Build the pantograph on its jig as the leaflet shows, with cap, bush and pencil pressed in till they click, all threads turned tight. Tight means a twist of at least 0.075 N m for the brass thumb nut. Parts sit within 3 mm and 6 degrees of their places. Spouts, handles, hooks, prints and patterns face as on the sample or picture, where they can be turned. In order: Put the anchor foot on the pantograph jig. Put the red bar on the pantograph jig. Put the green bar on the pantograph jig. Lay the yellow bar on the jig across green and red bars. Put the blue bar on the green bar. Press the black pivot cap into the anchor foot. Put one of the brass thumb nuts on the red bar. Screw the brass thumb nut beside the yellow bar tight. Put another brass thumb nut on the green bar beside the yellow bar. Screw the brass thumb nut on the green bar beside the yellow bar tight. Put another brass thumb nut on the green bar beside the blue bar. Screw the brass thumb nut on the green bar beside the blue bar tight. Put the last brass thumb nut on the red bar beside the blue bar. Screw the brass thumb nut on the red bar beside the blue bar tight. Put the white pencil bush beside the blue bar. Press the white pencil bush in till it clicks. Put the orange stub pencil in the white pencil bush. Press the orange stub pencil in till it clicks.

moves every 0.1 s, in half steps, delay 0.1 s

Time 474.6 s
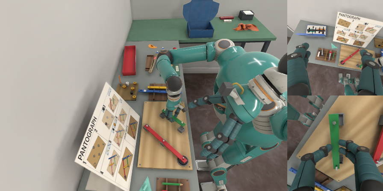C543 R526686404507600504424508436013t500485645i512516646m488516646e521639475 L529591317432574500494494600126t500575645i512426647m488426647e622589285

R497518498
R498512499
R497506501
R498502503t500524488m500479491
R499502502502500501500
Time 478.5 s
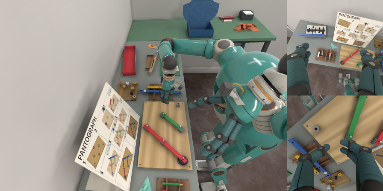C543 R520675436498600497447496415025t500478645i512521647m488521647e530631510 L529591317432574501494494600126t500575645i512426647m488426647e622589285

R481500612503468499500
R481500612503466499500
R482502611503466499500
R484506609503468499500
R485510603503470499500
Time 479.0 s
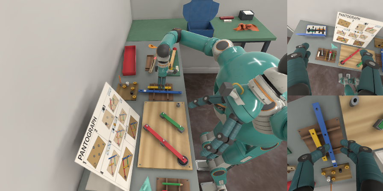C543 R516675466499600498475498403025t500478645i512521647m488521647e549627533 L529591317432574501494494600126t500575645i512426647m488426647e622589285

R488518581503476499500
R491522554503484499500
R494518527
R496512509502498501500
hold
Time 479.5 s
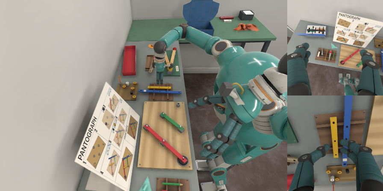C543 R513680479500600500487500401025t500478645i512521647m488521647e558625540 L529591317432574500494494600126t500575645i512426647m488426647e622589285

hold
hold
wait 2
R502504501
R502512501
R501528503
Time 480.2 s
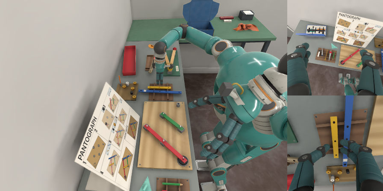C543 R514681479500600500487500401025t500478645i512521647m488521647e558626540 L529591317432574500494494600126t500575645i512426647m488426647e622589285

R500540500498498499500
R498546499e500512500
R500544500500500500500
R500530500
R500518500
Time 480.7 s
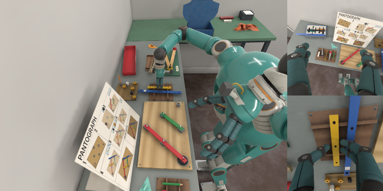C543 R514692479500600500488500401025t500478645i512521647m488521647e558630540 L529591317432574500494494600126t500575645i512426647m488426647e622589285

R500508500
hold
hold
Rt500504500i500496500m500496500
Rt500505500i500495500m500495500
Ri500495500
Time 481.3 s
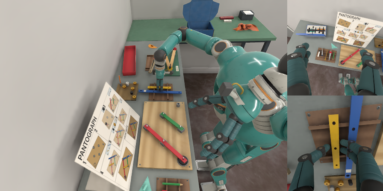C543 R514693479500600500488500401022t500480645i512519647m488519647e558630540 L529591317432574500494494600126t500575645i512426647m488426647e622589285

Rt500505500i500495500m500495500
Rt500501500i500499500m500499500
Rt500510496i500493497m500493497
Rt500519491i500485494m500486494
Rt500526486i500480491m500480491
Rt500525487
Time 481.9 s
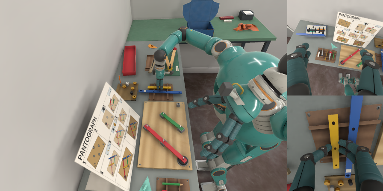C543 R514693480500600500488500401014t500484645i512516646m488516646e558630540 L529591317432574500494494600126t500575645i512426647m488426647e622589285

Ri500480491
hold
hold
R500492500
R500480500
R500460493500498500500
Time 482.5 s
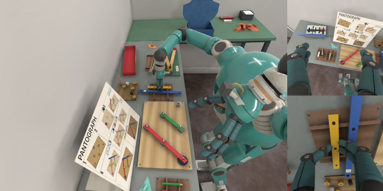C543 R514692479500600500488500401014t500485644i512515646m488516646e558629540 L529591317432574500494494600126t500575645i512426647m488426647e622589285

R500444481500494500500
R504438454500488500500
R505446427500482500500
R506466403500476500500
R508486390498472499500
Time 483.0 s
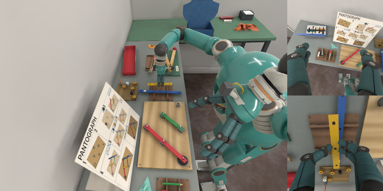C543 R514678467500600500498500400014t500485644i512515646m488516646e547628531 L529591317432574500494494600126t500575645i512426647m488426647e622589285

R509496384498470499500
R509498381498470499500e427514407
R509500381498470499500
R509500381498470499500
R509500381497470501500
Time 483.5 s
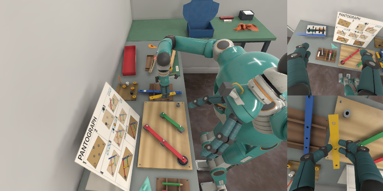C543 R516677436501600499526499403014t500485644i512515646m488516646e528633505 L529591317432574500494494600126t500575645i512426647m488426647e622589285

R509500381497470501500
R509500384497470501500
R509500384498470499500
R508504386498470499500
R509508391497472501500
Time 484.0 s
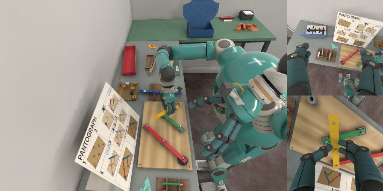C543 R519677404502600499552498415014t500485644i512515646m488516646e520633475 L529591317432574500494494600126t500575645i512426647m488426647e622589285

R508516415497478501500
R505522441497486501500
R501520469499492502500
R500512488
R499504497
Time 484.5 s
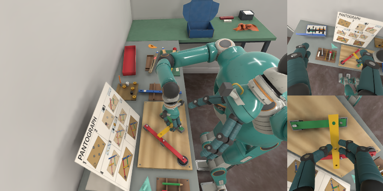C543 R520681386502600499565498424014t500485644i512515646m488516646e521635461 L529591317432574500494494600126t500575645i512426647m488426647e622589285

hold
Rt500523489i500479491m500480491
hold
hold
hold
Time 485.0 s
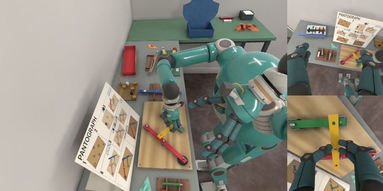C543 R520682386501600498565498424014t500484644i512515646m488515646e521635461 L529591317432574500494494600126t500575645i512426647m488426647e622589285

hold
R507502493
R513504487
R515512484
R514518485
R508518491498500499500
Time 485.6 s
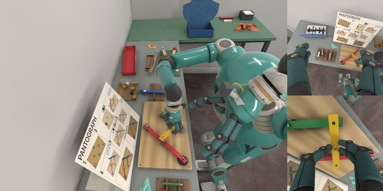C543 R523684383501600499565498424014t500484644i512515646m488515646e522636458 L529591317432574500494494600126t500575645i512426647m488426647e622589285

R502516497
R500512500
R501510498
R499508497
Re499494497
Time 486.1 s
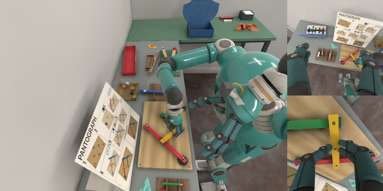C543 R523687383502600498565497424014t500484644i512515646m488515646e522638458 L529591317432574500494494600126t500575645i512426647m488426647e622589285

hold
hold
hold
R500504500
R500506500
R500506500
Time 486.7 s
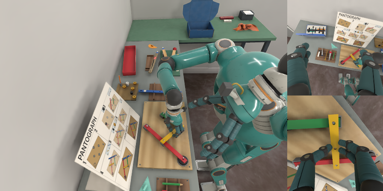C543 R523688383502600498565497424014t500484645i512515646m488515646e522638458 L529591317432574500494494600126t500575645i512426647m488426647e622589285

R501504503
R501504506
hold
R499504502
R499504497
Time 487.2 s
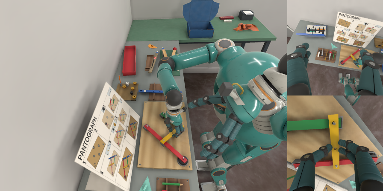C543 R523689383502600498565497424014t500484644i512515646m488515646e522638459 L529591317432574500494494600126t500575645i512426647m488426647e622589285

R499504497
R500504500
hold
hold
hold
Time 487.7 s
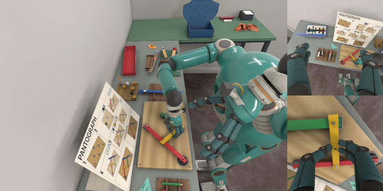C543 R523690383502600498565497424016t500483645i512516647m488516646e522639459 L529591317432574500494494600126t500575645i512426647m488426647e622589285

Rt500512495i500489496m500490496
Rt500499500i500499500m500499500
Rt500499500i500501500m500501500
Rt500498500i500503500m500503500
Rt500498500i500503500m500503500
Rt500498500
Ri500503500m500502500
Rt500498500
hold
Rm500501500
Rt500499500
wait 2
R500492500
R500480500500502500500
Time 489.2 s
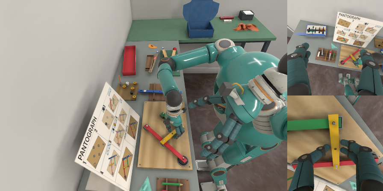C543 R523689383502600498565497424025t500478645i512521647m488521646e522638459 L529591317432574500494494600126t500575645i512426647m488426647e622589285

R500458507
R501442520500506500500
R506440549502514501500
R508450579502522501500e492460571
R511470603502530501500e495458602
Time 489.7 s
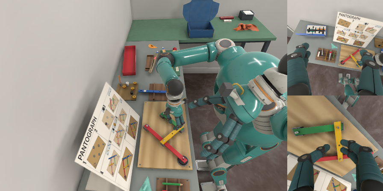C543 R524676393501600498556498417025t500478645i512521647m488521646e520631468 L529591317432574501494494600126t500575645i512426647m488426647e622589285

R512490616503534499500e504476615
R514502621503534499500
R514500621501536498500
R514500621501536498500
R514502621503536499500
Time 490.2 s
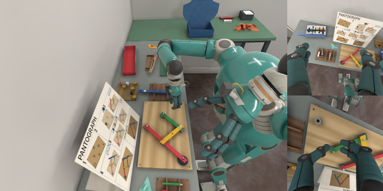C543 R528675425500600498527498404025t500478645i512521647m488521646e526628500 L529591317432574501494494600126t500575645i512426647m488426647e622589285

R512502620503536499500
R513502619503534499500
R511504618503534499500e583478607
R510508612504532498500e589472597
R508516589503526499500e579486576
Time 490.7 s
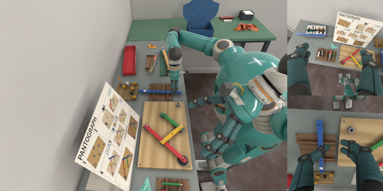C543 R531675457500600499495499400025t500478645i512521647m488521646e546624531 L529591317432574501494494600126t500575645i512426647m488426647e622589285

R509524563503520499500e560500554
R506520535
R501512513500504500500
hold
hold
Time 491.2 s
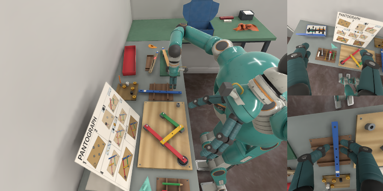C543 R533680466500600500485500401025t500478645i512521647m488521646e555624538 L529591317432574500494494600126t500575645i512426647m488426647e622589285

hold
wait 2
R498506499
R499514497
R499528497
R499540497500498500500
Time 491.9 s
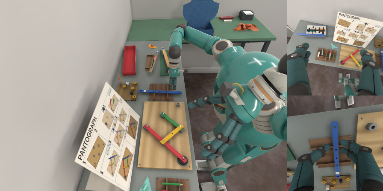C543 R532683466500600500485500401025t500478645i512521647m488521646e554625537 L529591317432574500494494600126t500575645i512426647m488426647e622589285

R499546497
R501546498
R500534500
R500518500
R500508500
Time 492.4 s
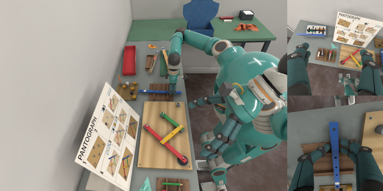C543 R532693466500600500486500401025t500478645i512521647m488521646e554631537 L529591317432574500494494600126t500575645i512426647m488426647e622589285

R500502500
hold
Rt500503500i500496500m500496500
Rt500504500i500495500
Ri500495500m500496500
Rt500504501i500495500m500496500
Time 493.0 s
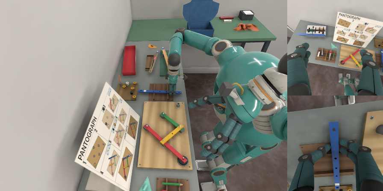C543 R532693466500600500486500401019t500481645i512518647m488518646e554631537 L529591317432574500494494600126t500575645i512426647m488426647e622589285

Rt500499500i500495500m500496500
Rt500501500i500499500m500499500
Rt500510496i500493497m500493498
Rt500521491i500486494m500487494
Rt500526487i500480491m500481491
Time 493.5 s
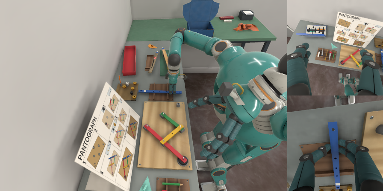C543 R532693466500600500486500401015t500482645i512515647m488515647e554631537 L529591317432574500494494600126t500575645i512426647m488426647e622589285

hold
Ri500479491m500481492
hold
hold
R500490500
R498478499500502500500
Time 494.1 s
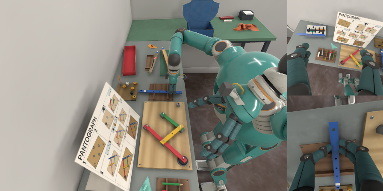C543 R532693466500600500486500401014t500484644i512515647m488515646e554631537 L529591317432574500494494600126t500575645i512426647m488426647e622589285

R496456492500510500500
R489438481500524500500
R472438455500550500500
R456450433501576498500
R444472413501596498500
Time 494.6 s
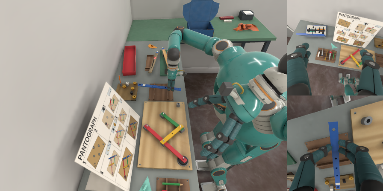C543 R528679459500600500460500409014t500484644i512515647m488515646e544628529 L529591317432574500494494600126t500575645i512426647m488426647e622589285

R440490406500608500500e425506410
R439498403499612502500
R439500400499614502500
R441502401500614500500
R439500403500612500500
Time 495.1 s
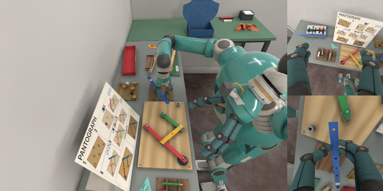C543 R512677433500600500401500485014t500484644i512515647m488515646e527630503 L529591317432574500494494600126t500575645i512426647m488426647e622589285

R439502403499610502500
R443508408501606503500
R454518424502588501500
R465524444500566500500
R479522470499536502500e496504469
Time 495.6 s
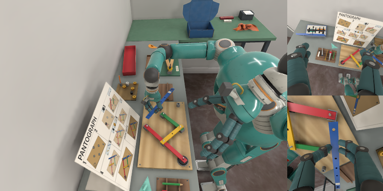C543 R497680410500600502428499569014t500484644i512515647m488515646e521631478 L529591317432574500494494600126t500575645i512426647m488426647e622589285

R492512490499514502500
R498506499
R500502500
hold
hold
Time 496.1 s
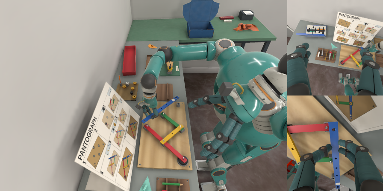C543 R495682407499600501436499577014t500484644i512515647m488515646e520631477 L529591317432574500494494600126t500575645i512426647m488426647e622589285

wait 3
R505500492502500501500
R511502483
R513510480502502501500
R511516483503502499500
R507518490
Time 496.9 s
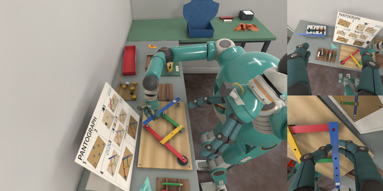C543 R497684404498600502436497577014t500484644i512515647m488515646e520632474 L529591317432574500494494600126t500575645i512426647m488426647e622589285

R502516497
R502512501
R501510503
R501506503
R501504503
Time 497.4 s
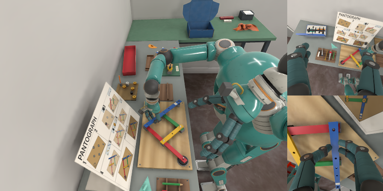C543 R498687404499600503437497577014t500484644i512515647m488515646e520634474 L529591317432574500494494600126t500575645i512426647m488426647e622589285

hold
R499502502
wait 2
R499504502
R499506502
R500506500
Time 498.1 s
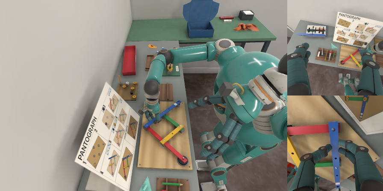C543 R498688404499600503436497577014t500484644i512514646m488515646e521635474 L529591317432574500494494600126t500575645i512426647m488426647e622589285

R499504497
R499504494
Rt500523489i500479490m500480491
R501504498
R501504503
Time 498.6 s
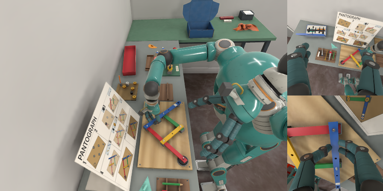C543 R498689403499600503437497577014t500484644i512514646m488515646e521635473 L529591317432574500494494600126t500575645i512426647m488426647e622589285

R501504503
R500504500
hold
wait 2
Rt500512495i500489496m500490496
Rt500501500i500499500m500499500
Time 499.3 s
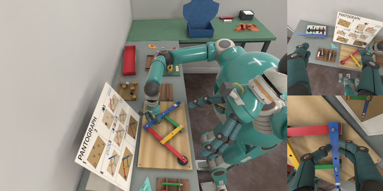C543 R498690403499600503437497577014t500484645i512514646m488515646e521635473 L529591317432574500494494600126t500575645i512426647m488426647e622589285

Rt500499500i500501500m500501500
Rt500498500i500503500m500503500
Rt500497500i500503500m500503500
Rm500503500
Ri500503500
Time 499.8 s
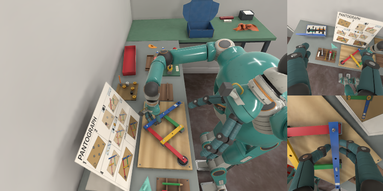C543 R498690403499600503436497577023t500479645i512519647m488519646e521636473 L529591317432574500494494600126t500575645i512426647m488426647e622589285

Ri500503500m500502500
Rt500499500
hold
Rm500501500
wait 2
R499490502t500501500i500498500m500498500
R499478502t500507498i500494498m500494498
R496456509499498502500t500502499i500497499m500498499
R490438522500496500500t500499500i500501500m500501500
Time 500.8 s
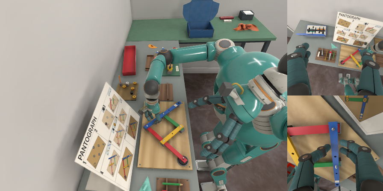C543 R498685404498600502436497577018t500482644i512517646m488517645e520633474 L529591317432574500494494600126t500575645i512426647m488426647e622589285

R476438551500492500500t500497501i500502501m500502501
R463452578500486500500e505468561
R453474601498482499500
R448490609498482499500
R447502614498482499500
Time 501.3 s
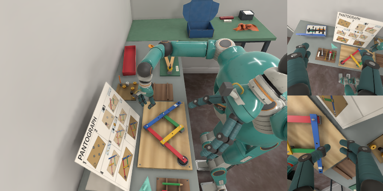C543 R488674426499600501427498568023t500479645i512519647m488519646e523627491 L529591317432574500494494600126t500575645i512426647m488426647e622589285

R445500612500480500500
R445500612500480500500
R447500614500480500500e521490555
R447504614498480499500e521490548
R449508607498482499500
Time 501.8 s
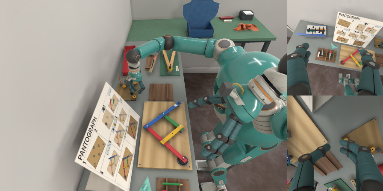C543 R474674457500600500416500554023t500479645i512519647m488519646e528626507 L529591317432574501494494600126t500575645i512426647m488426647e622589285

R457518587500484500500
R470526564502488501500
R484520535
R494512513500498500500
hold
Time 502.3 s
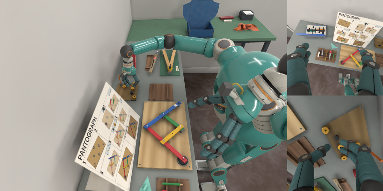C543 R467679472500600500411500546023t500479645i512519647m488519646e530628510 L529591317432574500494494600126t500575645i512426647m488426647e622589285

hold
R500500500
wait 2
R497506498
R493514496
R493528496
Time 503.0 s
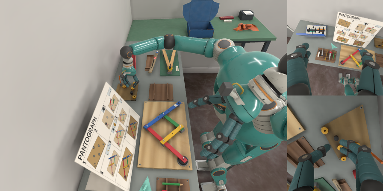C543 R466681471500600500411500546023t500479645i512519647m488519646e530629510 L529591317432574500494494600126t500575645i512426647m488426647e622589285

R497540498
R499548497
R498546499
R500532500
R500518500
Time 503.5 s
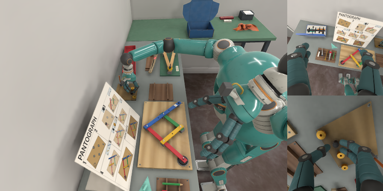C543 R466691471500600500411500546023t500479645i512519647m488519646e530634509 L529591317432574500494494600126t500575645i512426647m488426647e622589285

hold
hold
Rt500503500i500496500m500497500
R500500500t500504500i500495500m500496500
Ri500495500m500496500
